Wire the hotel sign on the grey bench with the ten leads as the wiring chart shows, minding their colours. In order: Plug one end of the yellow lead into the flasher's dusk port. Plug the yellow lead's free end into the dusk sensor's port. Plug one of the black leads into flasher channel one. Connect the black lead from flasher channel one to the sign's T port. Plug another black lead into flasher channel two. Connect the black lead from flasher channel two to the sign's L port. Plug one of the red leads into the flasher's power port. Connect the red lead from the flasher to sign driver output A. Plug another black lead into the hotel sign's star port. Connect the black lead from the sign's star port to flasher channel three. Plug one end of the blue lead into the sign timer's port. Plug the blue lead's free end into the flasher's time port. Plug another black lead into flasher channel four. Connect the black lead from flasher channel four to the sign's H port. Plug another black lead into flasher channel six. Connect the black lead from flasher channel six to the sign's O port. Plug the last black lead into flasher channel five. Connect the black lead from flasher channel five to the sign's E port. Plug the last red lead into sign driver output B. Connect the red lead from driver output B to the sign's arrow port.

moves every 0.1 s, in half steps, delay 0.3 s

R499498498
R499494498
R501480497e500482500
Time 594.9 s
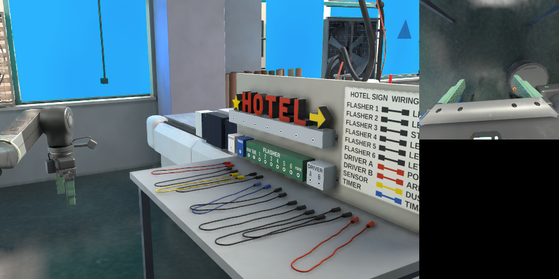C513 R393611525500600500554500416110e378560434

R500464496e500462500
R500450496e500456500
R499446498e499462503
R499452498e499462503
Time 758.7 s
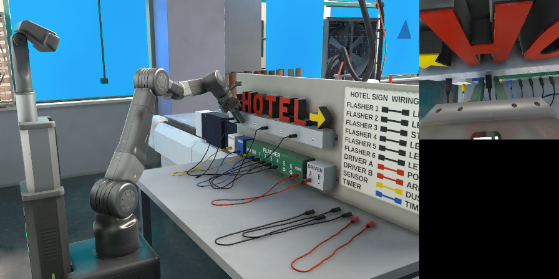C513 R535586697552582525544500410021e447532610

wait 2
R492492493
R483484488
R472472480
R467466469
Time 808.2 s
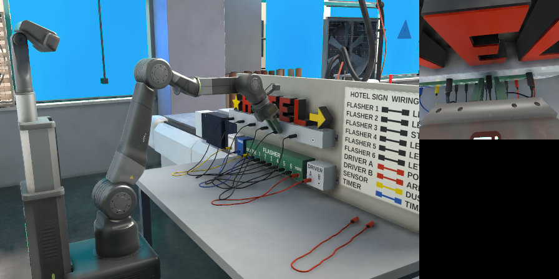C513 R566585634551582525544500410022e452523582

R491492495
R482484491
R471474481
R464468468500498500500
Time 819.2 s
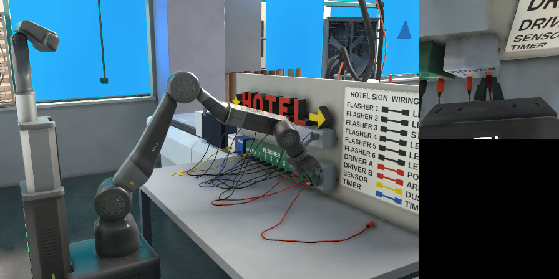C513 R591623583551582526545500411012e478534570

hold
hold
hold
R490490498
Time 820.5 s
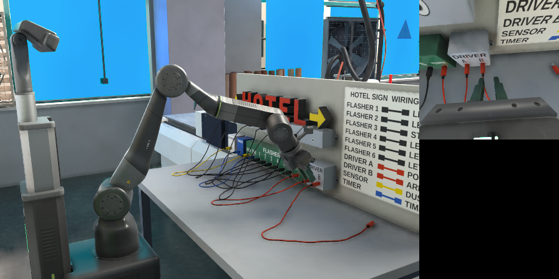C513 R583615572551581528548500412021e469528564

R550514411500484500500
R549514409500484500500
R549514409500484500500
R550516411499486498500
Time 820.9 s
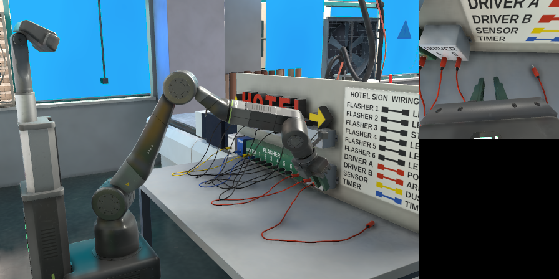C513 R591617553547582533557500418021e479534555

R549520423499488498500
R544522436500488500500
R539522456500490500500
R531522473499494498500
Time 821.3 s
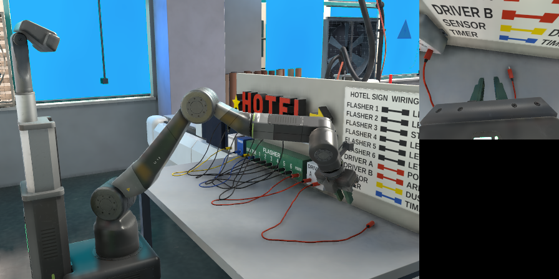C513 R603621533543582538566500425021e493547543

R521516492
R510510502
R502504504500500500500
R499502503
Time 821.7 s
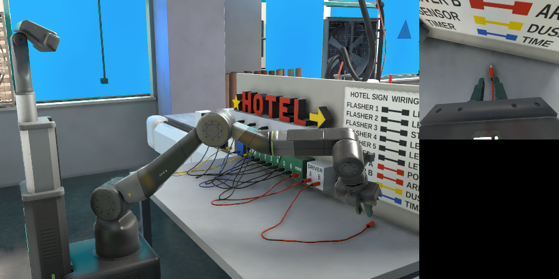C513 R612626522540582541572500431021e504562536

hold
hold
hold
hold
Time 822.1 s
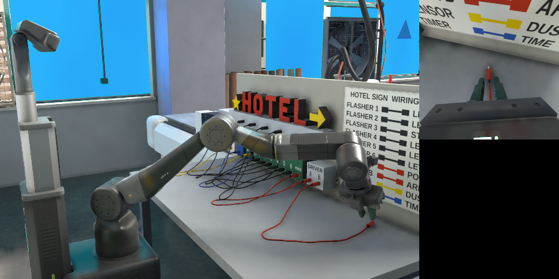C513 R614628522540582542572500431021e506565536

R504506507
R509518513
R512528516
R513528518
R510522515
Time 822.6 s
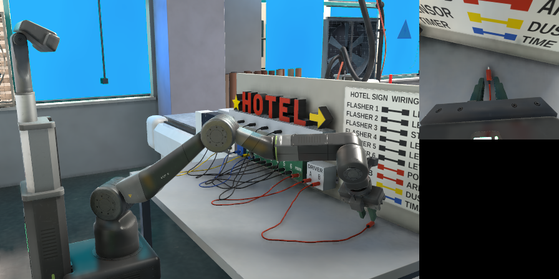C513 R615629523540582541572500431021e506565536

R505514511
R502504504
hold
hold
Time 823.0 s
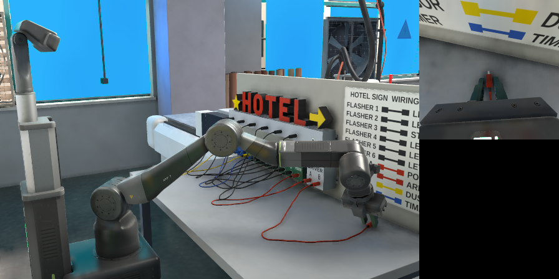C513 R618636526540582541572500431021e509569537

R498498501500500500479
hold
hold
hold
hold
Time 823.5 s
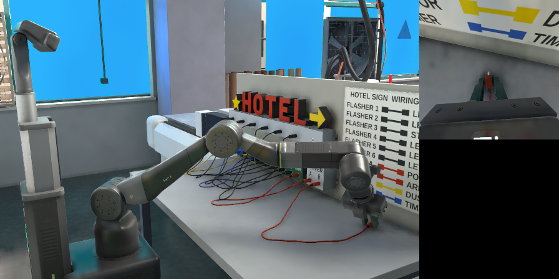C513 R618636527540582542572500431021e510570537

hold
R492490497
R487480491
R480464486
R471452487500502500500
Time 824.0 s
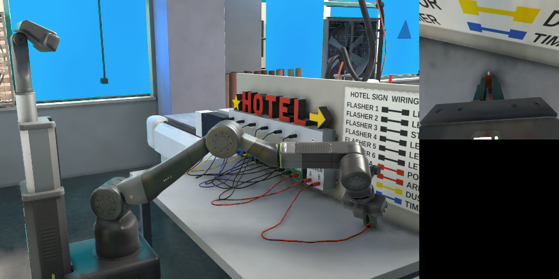C513 R618636527539582542572500431012e510570537

R462438496500504500500
R457428508500506500500
R455426527500508500500
R452426543500508500500
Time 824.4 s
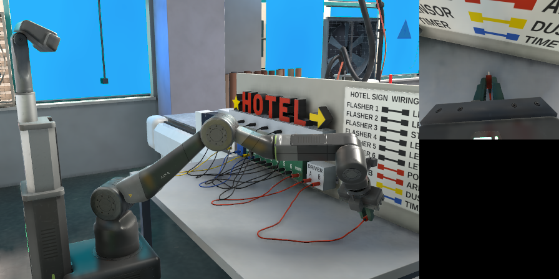C513 R613628524540582541571500430012e506564537

R453426554498510501500
R454430560498510501500
R456438569500510500500
R456446573500512500500
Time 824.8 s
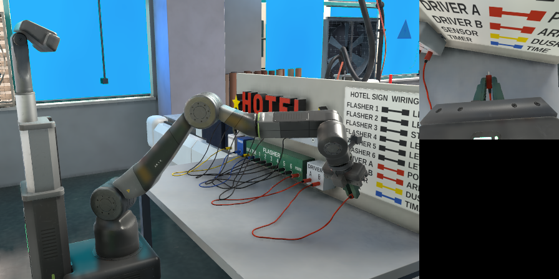C513 R604612531543582538567500425012e494549541

R457454579500512500500
R457460586500510500500
R458464587501510502500
R459464589501510502500
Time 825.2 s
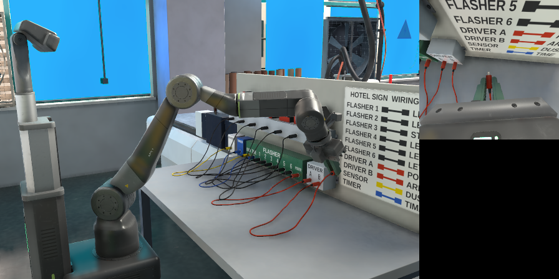C513 R594599546546582534560500420012e480535551

R459464589500512500500
R459466589500512500500
R467470583500510500500
R476476574500508500500
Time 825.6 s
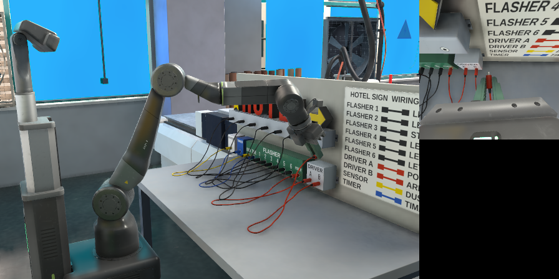C513 R586591565548582530553500415012e468527560

R485484561500506500500
R495490545502504499500
R502496526
R505500511
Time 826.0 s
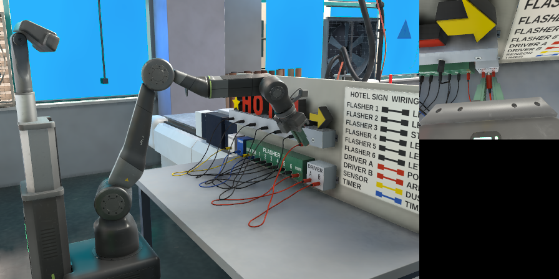C513 R579586583550582526546500411012e458523566

R504500505
R501500502
hold
hold
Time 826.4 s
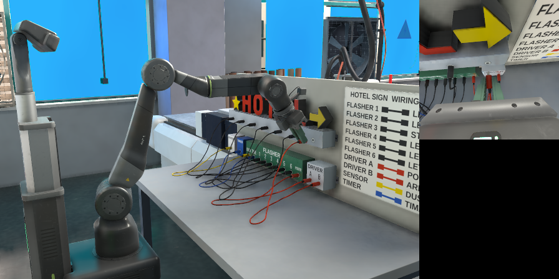C513 R580585588551582526545501411012e458523569

R501498502500502500500
R507498505
R515500508499500498500
R518500509
R519498511
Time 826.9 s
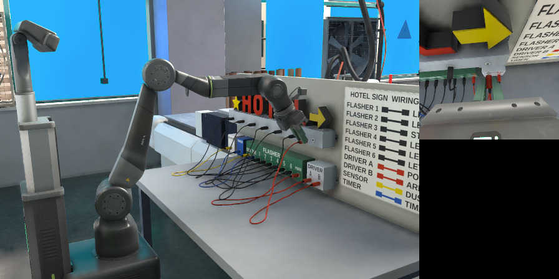C513 R581585588551582526544501410012e459524569

R519496511501500497500
R519498511
R521498512
R523498511
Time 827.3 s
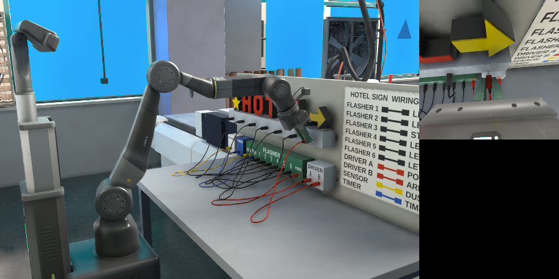C513 R585586590552582526544500410012e463525570

R521498510502502495500
R520498508
hold
hold
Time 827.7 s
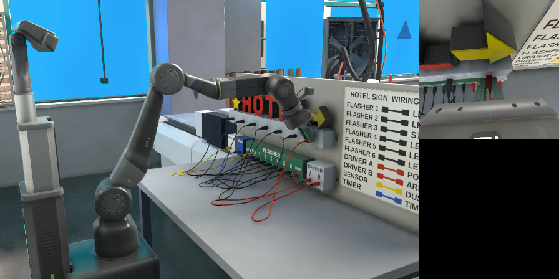C513 R587585592551582525545500410012e466527571

R508498503502500495500
R497498499501500497510
R497498499501500497509
R497500499
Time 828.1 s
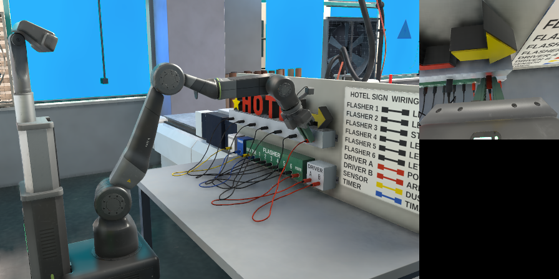C513 R587585592551582525544500410012e466527571

hold
hold
hold
R496496500
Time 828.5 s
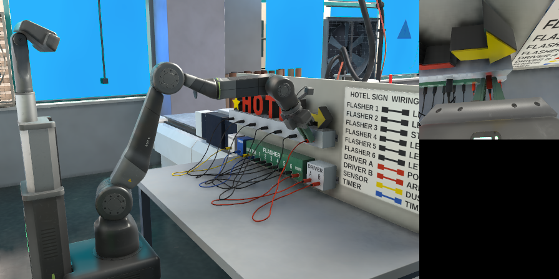C513 R587586592551582526544500410022e465526571

hold
hold
hold
R488488495
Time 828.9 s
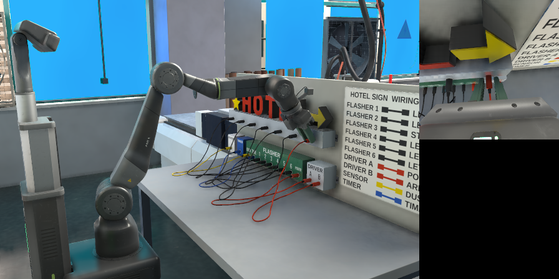C513 R587586592552582526544500410021e465526571

R474476488
R452462479
R433458468
R417462458
R406470455
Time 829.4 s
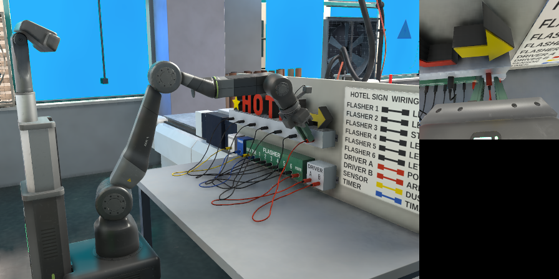C513 R585583590552582526544500410021e462525570

R402476455
R401480453
R406482453
R413482458
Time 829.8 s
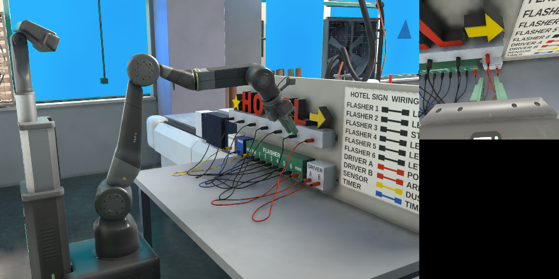C513 R570576583552581526544500410021e444519565

R436488469
R460492482
R482496491
R492498497
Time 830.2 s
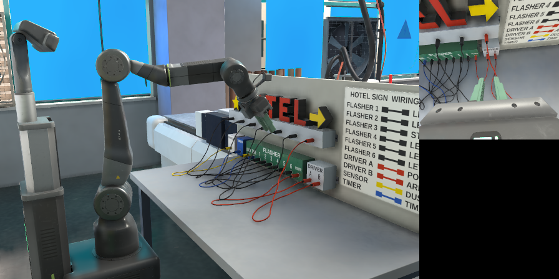C513 R547571572552581526544500410021e424515560

hold
hold
hold
hold
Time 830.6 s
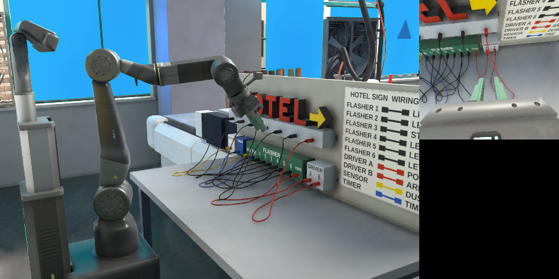C513 R541570569552581526544500410021e418515560

hold
R501500502
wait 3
R506500508
R514500520
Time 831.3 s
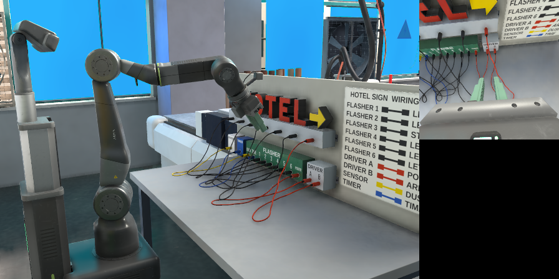C513 R542570569552582526544500410021e419515560

R525502537
R535504552
R545506569
R553504581500500500500
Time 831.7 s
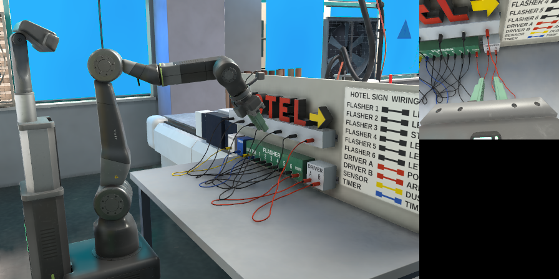C513 R544570572552582526544500410021e420515560

R558504585
R558506585
R556510582
R554514574
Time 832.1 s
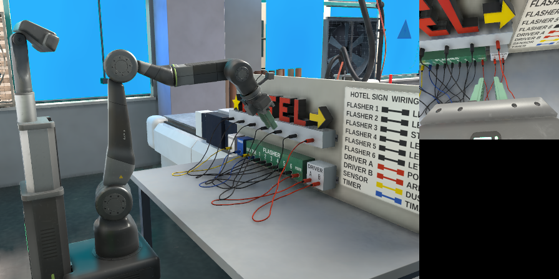C513 R555572588551582525544500410021e431516563

R546518558
R535518543
R521514525
R512510510
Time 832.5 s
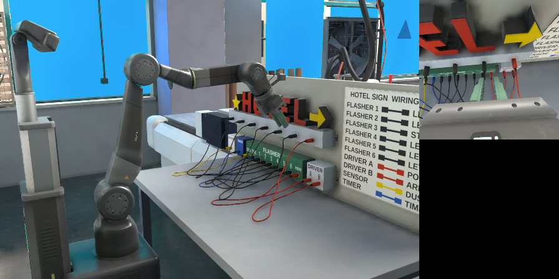C513 R567575605551582525544500410021e445519570

R504504503
R500502500
hold
hold
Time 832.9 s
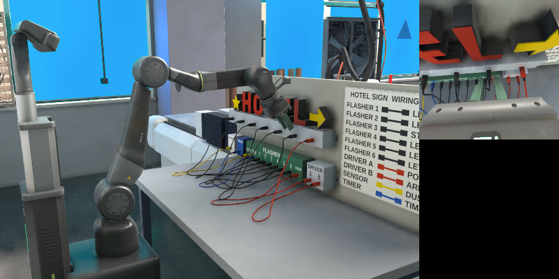C513 R572578610551582525544500410021e452522574

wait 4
R496498497
hold
hold
hold
R501502502
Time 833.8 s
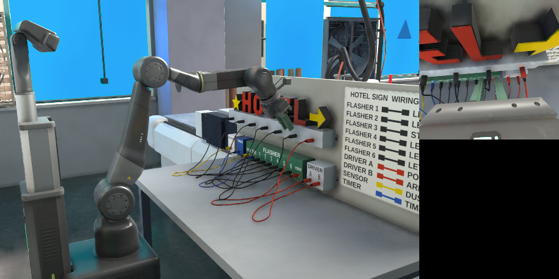C513 R572578610551582526544500410021e452522574

R504508503
R507514505
R510518506
R512518505
R509518505498500501500
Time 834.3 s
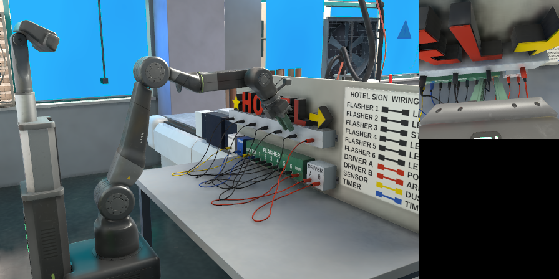C513 R573579610552582526544500410021e452522574

R506516504
R506510504
R503504501
hold
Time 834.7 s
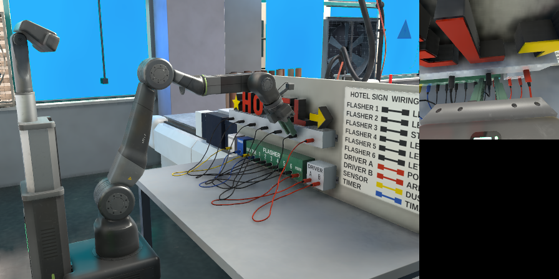C513 R575584612551582525544500410021e456523576

R497498499500500500479
R497498499
hold
hold
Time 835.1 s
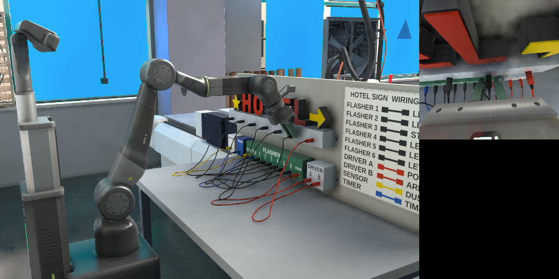C513 R576585612551582525544500410021e457524577

hold
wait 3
R503498501502500499500
R505498502
R512498505
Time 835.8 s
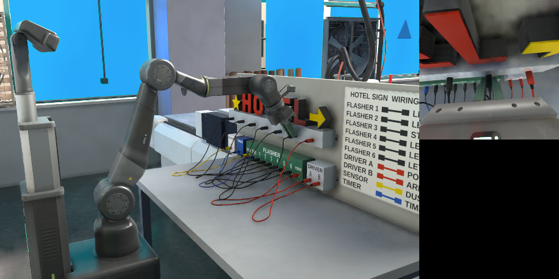C513 R576585612551582525545500410012e457524577

R517498507500500496500
R521498510502500495500
R523500511504500494500
hold
